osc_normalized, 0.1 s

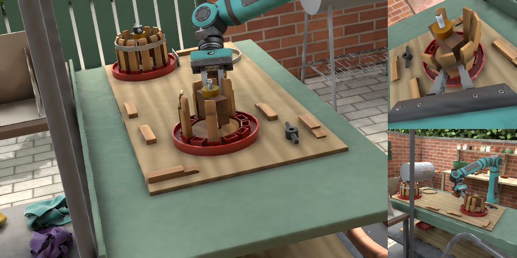R 641 99 95, 0 74 -67, 100 1 0, 31. Base. Camera 521 1639 711, 11 -90 -42, -99 -6 -12

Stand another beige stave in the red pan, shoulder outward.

[-0.049, -0.051, 0.019, -0.028, -0.014, 0.028, 0.44, 0.000, 0.000, 0.000]
